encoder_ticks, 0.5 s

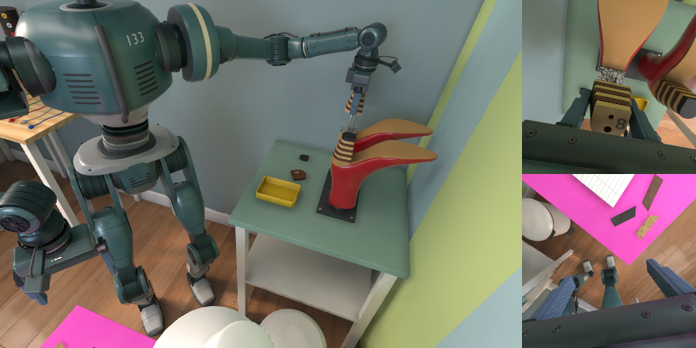R joints 52 50 -66 121 -113 97 -115, 370 -191 200, 0 0 -100, 0 -100 0, 110. L joints -42 69 64 88 73 -109 15, 252 651 314, 0 1 -100, 60 -80 -1, 54. Torso joints 448. Base. Camera 802 -69 731, -64 43 -64, 54 84 3
2645,2613,1302,3423,763,3151,735,110,1568,2838,2782,3047,2876,808,2217,54,448,0,0,2048

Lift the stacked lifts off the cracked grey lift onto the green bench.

2645,2613,1302,3423,763,3151,735,110,1523,2708,2898,3090,2807,765,2103,44,449,0,0,2048
